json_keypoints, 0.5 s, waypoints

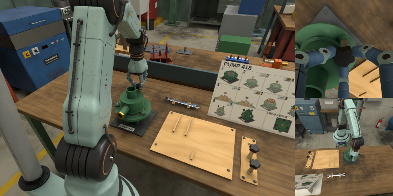R 450 106 164, 0 0 -100, 28 -96 0, 29, tips 0 -22 146, 19 11 145, -20 11 146. Base. Camera -199 -261 653, 71 35 -61, 43 -90 -2
{"arm": {"points": [449.6, 105.2, 283.7, 443.3, 129.2, 163.8, 456.8, 82.4, 163.6], "thumb": [0.0, -22.3, 145.7], "index": [19.1, 10.8, 145.2], "middle": [-20.0, 11.2, 146.0]}, "base": [0.0, 0.0, 0.000]}

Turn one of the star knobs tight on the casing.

{"arm": {"points": [450.4, 104.6, 284.6, 463.3, 116.3, 164.6, 438.1, 93.4, 164.5], "thumb": [0.0, -9.1, 139.8], "index": [3.4, 2.3, 136.6], "middle": [-3.6, 0.4, 137.0]}, "base": [0.1, 0.0, 0.000]}
